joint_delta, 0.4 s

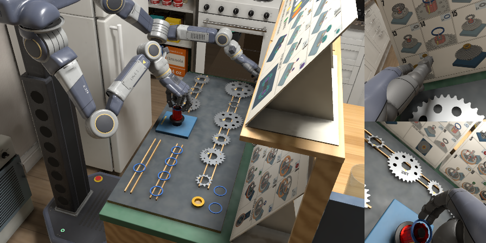R joints 10 41 -67 105 10 -103 60, 438 7 107, -5 0 -100, 100 1 -5, 35, tips 15 21 125, 24 70 125, 6 71 125, -10 43 56, -22 42 50. L joints 50 52 -60 60 48 -49 18, 654 358 42, 13 -26 -96, -96 -28 -5, 0, tips 64 -96 80, 23 -80 105, 5 -85 111, -13 -79 106, -31 -69 91. Torso joints 662. Base. Camera 780 -1077 899, -23 76 -61, 95 30 3

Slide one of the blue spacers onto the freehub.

R500498504492508503497485t501512498i499495499m500494498r500500500l500500500 Lt500499499i500500500m500500500r500499501l500500500 B500500500
